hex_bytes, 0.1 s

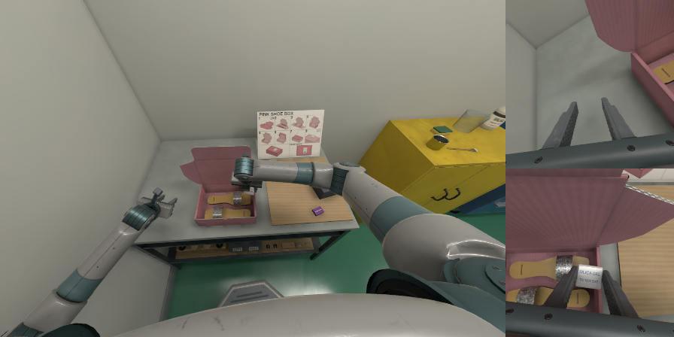R -16 705 456, 5 95 30, 99 -1 -13, 51. L -408 727 412, -11 72 69, 95 28 -14, 49. Base. Head -8 50. Camera 835, 0 77 64, 100 0 0

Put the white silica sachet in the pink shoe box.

7F76817F982280D7ACA398008008008008008009E3800800800800800
